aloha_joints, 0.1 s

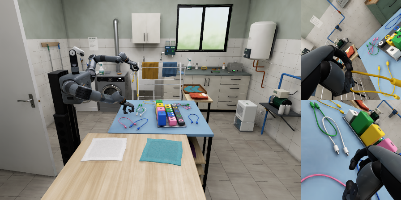R joints 80 66 -98 125 42 -42 67, 526 -48 73, 0 1 -100, 83 56 0, 14, tips 17 25 107, 26 67 109, 6 44 75, -13 40 67. L joints 55 125 -40 127 90 -52 37, 523 411 374, 19 15 -97, -98 -3 -20, 0, tips 18 -49 106, 25 -62 108, 6 -45 63, -14 -42 56. Torso joints 705. Base. Camera 820 -1502 736, -6 94 -34, 100 7 0
[0.968, 2.183, -0.705, 2.208, 1.565, -0.901, 0.642, 0.00, 0.018, -0.049, 0.106, 0.025, -0.062, 0.108, 0.006, -0.045, 0.063, -0.014, -0.042, 0.056, 1.392, 1.145, -1.702, 2.182, 0.730, -0.734, 1.164, 0.14, 0.017, 0.025, 0.107, 0.026, 0.067, 0.109, 0.006, 0.044, 0.075, -0.013, 0.040, 0.067, 0.705, 0.000, 0.000, 0.000]

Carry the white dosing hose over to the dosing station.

[0.967, 2.183, -0.706, 2.208, 1.565, -0.901, 0.642, 0.00, 0.020, -0.061, 0.098, 0.024, -0.050, 0.102, 0.006, -0.045, 0.064, -0.013, -0.042, 0.057, 1.321, 1.065, -1.708, 2.145, 0.607, -0.771, 1.264, 0.14, 0.018, 0.025, 0.108, 0.026, 0.067, 0.109, 0.006, 0.044, 0.075, -0.013, 0.040, 0.066, 0.705, 0.000, 0.000, 0.000]
